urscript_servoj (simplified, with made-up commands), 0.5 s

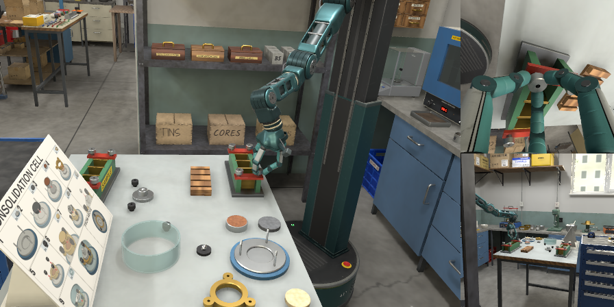R joints -21 46 37 22 -96 60, 560 193 934, 18 -16 -97, 75 -61 24, 21, tips 0 -19 151, 16 9 151, -16 9 151. Torso joints 824. Base. Camera 1358 1082 1538, -55 -72 -42, -81 58 7
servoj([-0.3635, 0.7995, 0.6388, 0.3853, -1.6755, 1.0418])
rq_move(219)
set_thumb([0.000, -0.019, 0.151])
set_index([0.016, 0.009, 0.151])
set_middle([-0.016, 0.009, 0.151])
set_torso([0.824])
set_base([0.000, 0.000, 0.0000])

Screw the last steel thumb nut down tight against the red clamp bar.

servoj([-0.3624, 0.7079, 0.8273, 0.3644, -1.2665, 2.1729])
rq_move(244)
set_thumb([0.000, -0.010, 0.148])
set_index([0.003, 0.002, 0.145])
set_middle([-0.004, 0.002, 0.144])
set_base([0.000, 0.000, -0.0001])
